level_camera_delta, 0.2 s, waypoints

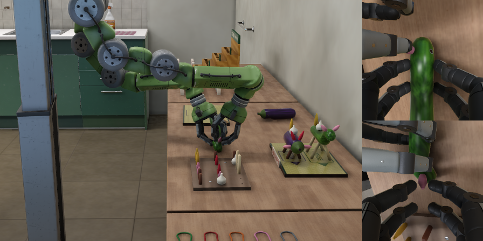R 145 582 1803, -39 91 15, 90 41 -16, 15, tips 18 -15 147, 18 16 146, -18 15 146, -18 -15 147. L 134 610 1872, 43 88 -22, -87 47 17, 26, tips 19 20 146, 18 -22 146, -18 -22 146, -18 21 146. Base. Camera 646, 0 27 96, 100 0 0

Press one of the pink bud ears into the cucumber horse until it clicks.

R500500500500500500491t500504500i500496500m500495500r500506500 L500501500501500500485t500477490i500533485m500534484r500467483 B500500500
